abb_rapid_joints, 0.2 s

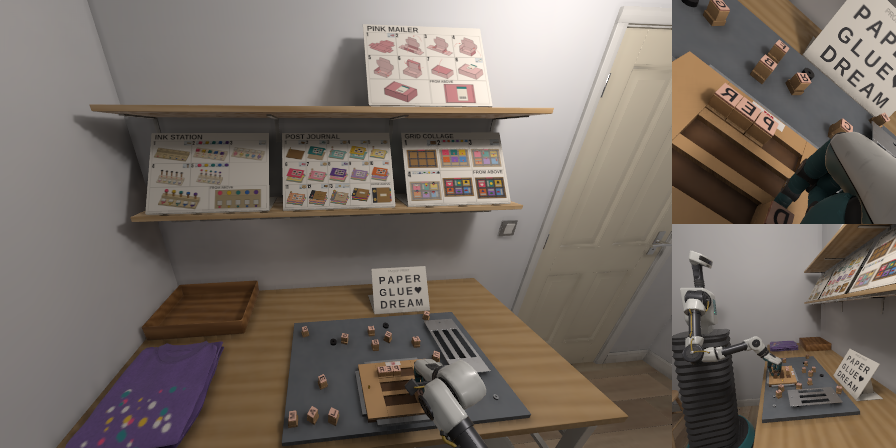R joints -5 29 107 17 -65 20, 427 -380 60, 0 0 -100, 98 -18 0, 8, tips 15 30 124, 16 61 126, 7 45 63, -10 42 56, -22 41 51. Torso joints 456. Base. Camera 80 -29 757, 90 -24 -37, -26 -96 0
MoveAbsJ [-5.3,29.2,107.4,17.0,-64.8,20.4], vmax, fine, tool0;
g_MoveTo 8.4;
Set_thumb [15.5,29.7,124.4];
Set_index [15.7,61.4,125.8];
Set_middle [6.7,44.9,63.0];
Set_ring [-10.4,42.0,56.3];
Set_little [-21.7,41.4,51.1];
Set_torso [455.7];
Set_base [0.0,0.0,0.0];

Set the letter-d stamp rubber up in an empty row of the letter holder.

MoveAbsJ [-5.4,29.2,107.4,17.0,-64.8,20.4], vmax, fine, tool0;
g_MoveTo 13.3;
Set_thumb [15.5,25.6,124.4];
Set_index [15.7,64.2,125.7];
Set_middle [6.7,45.0,63.0];
Set_ring [-10.5,41.9,56.6];
Set_little [-21.3,41.4,51.0];
